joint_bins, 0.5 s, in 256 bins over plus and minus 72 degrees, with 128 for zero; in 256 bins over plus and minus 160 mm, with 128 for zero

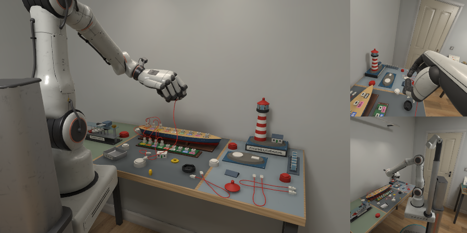R joints 10 -2 126 137 -87 -7, 453 -310 295, 21 -49 -84, -48 -80 35, 0, tips 25 52 154, 26 80 157, 9 64 89, -14 61 80, -32 60 72. Torso joints 554. Base. Camera -574 -410 534, 95 11 -29, 11 -99 -2

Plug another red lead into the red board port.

136 153 119 118 148 148 0 128 128 128 128 128 128 128 128 128 128 128 128 128 128 128 128 128 128 128
